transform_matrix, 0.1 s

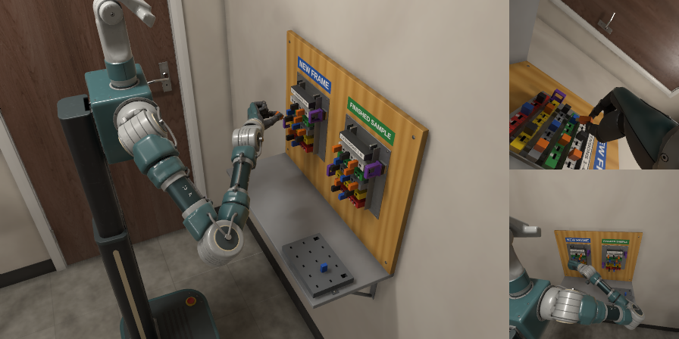R 491 -17 1210, 95 30 -8, -31 95 -6, 0, tips 16 35 124, 17 55 126, 6 45 62, -10 42 56, -22 41 51. Base. Camera 10 -1183 1974, 26 74 -62, 94 -35 -3
matrix: -0.063 -0.308 0.949 0.491 -0.079 0.950 0.302 -0.017 -0.995 -0.056 -0.084 1.210; gripper: 0.000; thumb: 0.016 0.035 0.124; index: 0.017 0.055 0.126; middle: 0.006 0.045 0.062; ring: -0.010 0.042 0.056; little: -0.022 0.041 0.051
base: 0.000 0.000 0.000

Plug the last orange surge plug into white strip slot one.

matrix: 0.064 -0.217 0.974 0.499 -0.020 0.976 0.219 0.006 -0.998 -0.033 0.058 1.221; thumb: 0.019 0.052 0.118; index: 0.019 0.039 0.119; ring: -0.011 0.043 0.056; little: -0.021 0.040 0.052
